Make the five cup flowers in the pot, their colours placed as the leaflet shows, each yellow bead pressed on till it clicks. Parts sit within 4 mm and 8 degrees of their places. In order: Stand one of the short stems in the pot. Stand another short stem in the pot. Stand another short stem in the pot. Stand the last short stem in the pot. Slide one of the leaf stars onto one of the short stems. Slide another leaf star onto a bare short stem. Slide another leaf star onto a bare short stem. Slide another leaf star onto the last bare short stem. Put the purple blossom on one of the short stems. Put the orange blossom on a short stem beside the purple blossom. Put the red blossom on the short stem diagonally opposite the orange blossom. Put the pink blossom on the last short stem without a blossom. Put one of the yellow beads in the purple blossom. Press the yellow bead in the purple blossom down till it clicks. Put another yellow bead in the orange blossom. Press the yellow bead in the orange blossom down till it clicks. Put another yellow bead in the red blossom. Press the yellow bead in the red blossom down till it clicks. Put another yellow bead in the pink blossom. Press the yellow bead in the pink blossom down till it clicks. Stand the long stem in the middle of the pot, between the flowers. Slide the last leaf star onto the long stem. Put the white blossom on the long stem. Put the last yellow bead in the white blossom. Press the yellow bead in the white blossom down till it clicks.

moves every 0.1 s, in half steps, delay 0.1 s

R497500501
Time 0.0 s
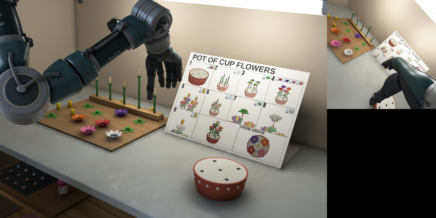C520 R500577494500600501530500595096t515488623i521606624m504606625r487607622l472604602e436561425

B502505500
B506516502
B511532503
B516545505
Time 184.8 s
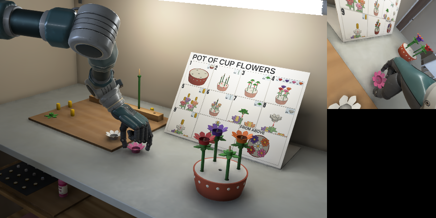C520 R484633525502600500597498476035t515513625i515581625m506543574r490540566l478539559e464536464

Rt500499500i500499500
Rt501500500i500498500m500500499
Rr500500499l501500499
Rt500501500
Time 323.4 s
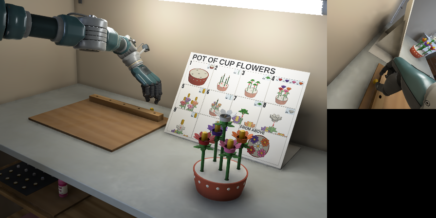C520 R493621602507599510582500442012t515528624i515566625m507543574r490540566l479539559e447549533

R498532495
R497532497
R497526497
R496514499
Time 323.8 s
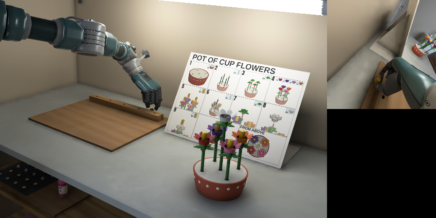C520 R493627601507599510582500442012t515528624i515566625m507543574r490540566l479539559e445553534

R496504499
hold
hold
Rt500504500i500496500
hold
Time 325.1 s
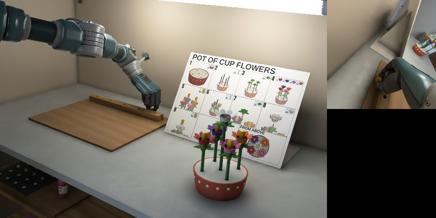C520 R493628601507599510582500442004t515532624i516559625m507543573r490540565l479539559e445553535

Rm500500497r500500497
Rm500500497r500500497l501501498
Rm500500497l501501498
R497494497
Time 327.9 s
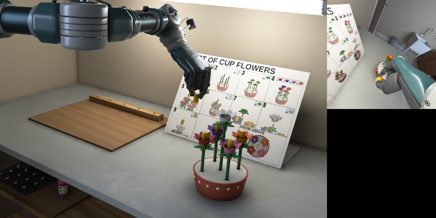C520 R529583510506599510577502436004t515533624i516559626m507543567r490541560l479541553e460530452

R536462398500504500500
R535464400
R537468401500502500500
R534478408
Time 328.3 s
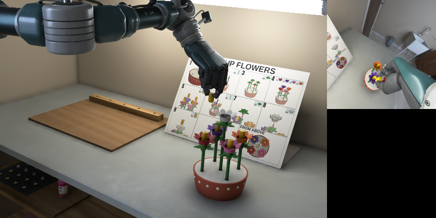C520 R538575487506599510575502434004t515533624i516559626m507543567r490541560l479541553e454530440

R527490421
R518502445t502506499m500501499r500501499
R509510471
R502512490
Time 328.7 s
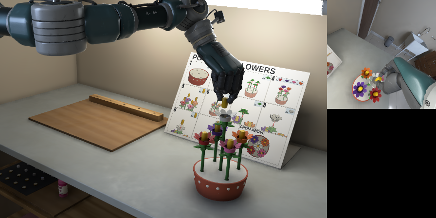C520 R542575474506599510575502434004t516533624i516559626m507544566r490542559l479541553e452529436

R499506497500502500500
hold
hold
hold
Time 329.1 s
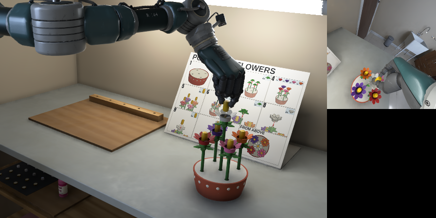C520 R543576474506599510575502434004t516533624i516559626m507544566r490542559l479541553e452529436

hold
R497500501
R497500503
R497500503
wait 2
R497500501497500497500
R497506503494500493500
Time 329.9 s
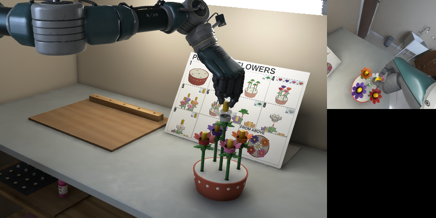C520 R543576474506599510575502434004t516533624i516559626m507544566r490542559l479541553e452529436

R497510503494500493500
R497510501
R498510499
R498510499
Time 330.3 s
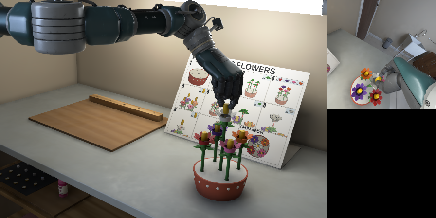C520 R543578474509599507575498434004t516533624i516559626m507544566r490542559l479541553e452529436

R497510501
R497510501t499505498e504508506
R497506501t500503499i500497499
Rt501500500i500499500
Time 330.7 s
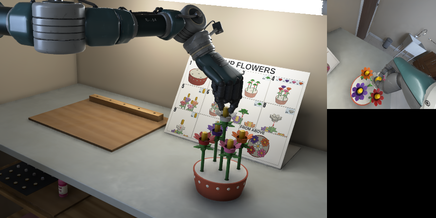C520 R543581474509599507575498434004t516533624i516559626m507544566r490542559l479541553e452530436

Rt501499500i500501500
Rt500498500i500502500
Rt500498500i500503500
Rt500497500i500503500
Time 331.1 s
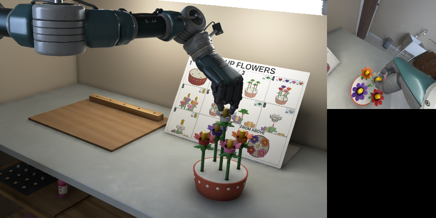C520 R543581474509599507575498434007t517531624i516561626m507544566r490542559l479541553e452530436

Ri500505500m500500502r500500502l500499501
Rt499498500i499503500m500499505l500499504
Rl500499504
Rm499499505r500500502l501499504
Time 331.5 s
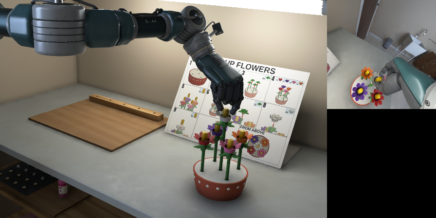C520 R543581474509599507575498434011t516529624i516565626m507544568r490542560l478540554e452530436

Rt499500500m499500502r500500502l501499503
Rm499500502
Rm500500502r500500502
Rr500500502
hold
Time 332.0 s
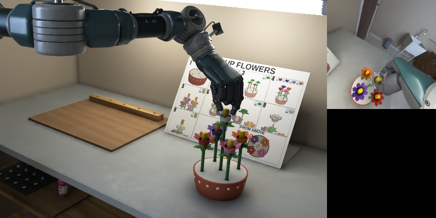C520 R543581474509599507575498434011t515528624i515565626m506543574r490541564l479539559e452530436

R496498500r500499501
R496494500r500499501
R497490501
R497488501r500499501
R497490501r500500501
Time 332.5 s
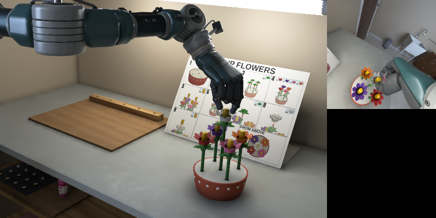C520 R543579474509599507575498434011t515528624i515565626m506543574r490540565l479539559e452530436

R496490499
R496490499t500504500i501493499
R496488500
Rt500504500i500494500
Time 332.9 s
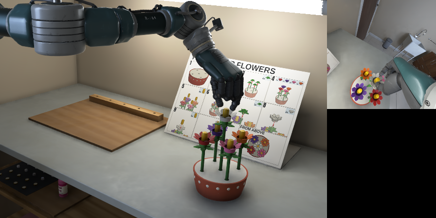C520 R543578474509599507575498434006t515531624i516560625m506543574r490540566l479539559e452530436

Rt500504500i500496500
Rt500504500i500496500
R497506501t500504500i501495500
R497510501t500504500i501496500
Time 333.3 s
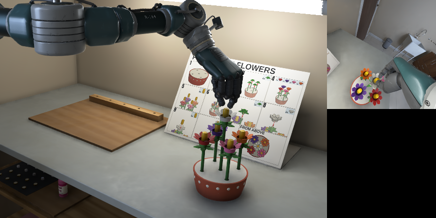C520 R543577474509599507575498434000t515535624i516556625m506543574r490540566l479539559e452530436

R497512501t500504500i501495500
R496510500t500502500i500497500
R496512500t500503499i500496498m500500499r500500499
R498516499t500505498i500494497m500500497r500500497l500500498
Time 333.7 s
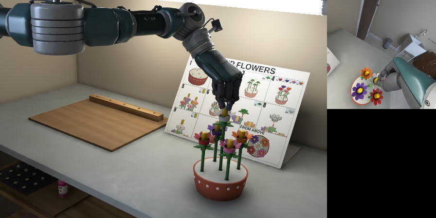C520 R542579474510599507575497434000t515537625i516554626m506543574r490540566l479539559e452530436

R500520500
R500524500i501495498m500500497r500500497l501500497
R497526501m500500497r500500497
R499500502500500500500m500500497l501500498
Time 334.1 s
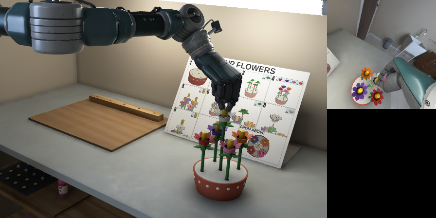C520 R542580474510599507575497434000t515537624i516554625m506543570r490540562l479539556e452530436

R500500500499500502500
Rm500500497r500501498l500501498
Rm500501498
hold
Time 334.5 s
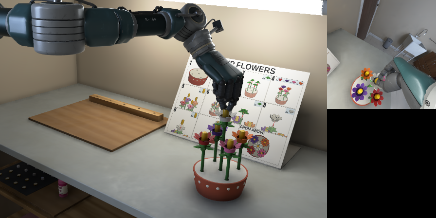C520 R543579474509599507575498434000t515537624i517553625m506543567r490541560l479540555e452530436

Rr499501499l500501499
hold
R497502501497500501500
R497496501
R497488501
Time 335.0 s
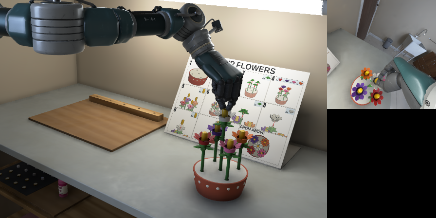C520 R543579474509599506575497434000t515537624i517553625m506544567r490542559l479541553e452530436

R496474500
R494460498t500502499
R492448482t500489503i499511503m500500501r500500501l501499501
R487442459499502502500t500469504i498536504m500499505r500500502l501498503
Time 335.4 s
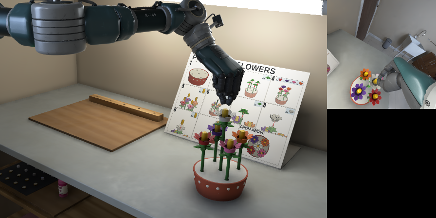C520 R543575474509599506575497434000t515539623i517551624m506544567r490542559l478541553e452529436

R481448429499504504500t500453500i497550500m500500504r501497504l500499503
R477458406495506507500t500459497i499542496m500501504r500498504
R472466396495508507500m500500502l500500502
R473470394495510509500i501509497m500500503r500500502e473494469
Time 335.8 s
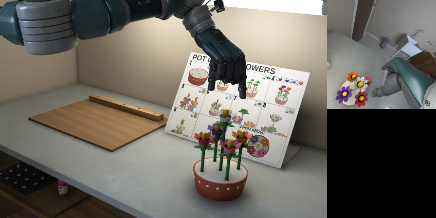C520 R539563458506600504573498431064t515494625i514600626m506544571r490539563l478540556e445527428

R474472397493508508500l500500502e472498471
R477476402493508506500m500500502r500501501l500500502
R478488415496506505500i500504499r500501501
R482502434497504503500r500501501
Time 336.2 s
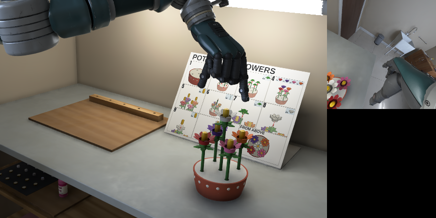C520 R534558436501600500568499427070t515488623i515602625m506544574r490540565l478539559e439526421

R489514460
R493518485499502502500
R497514501
R499504504
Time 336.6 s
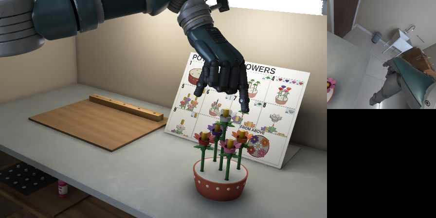C520 R532561428499600499567500426072t515488623i515606624m506544574r490540566l478539559e437526419

hold
hold
hold
hold
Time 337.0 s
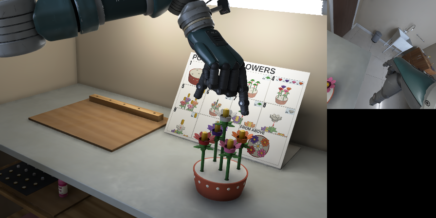C520 R532562429499600499567500426072t515488623i515606624m506544574r490540566l478539559e437526419

hold
hold
hold
hold
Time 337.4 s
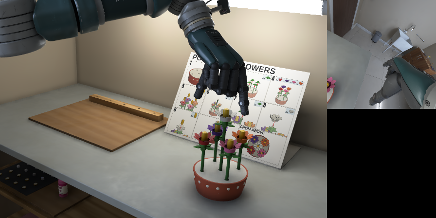C520 R532562429499600499567500426072t515488623i515606624m506544574r490540566l478539559e437526419

hold
hold
hold
hold
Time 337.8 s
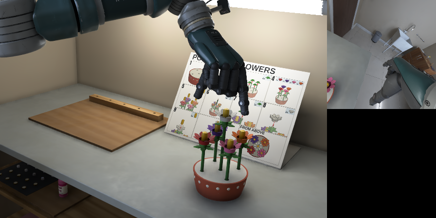C520 R532562429499600499567500426072t515488623i515606624m506544574r490540566l478539559e437526419

done
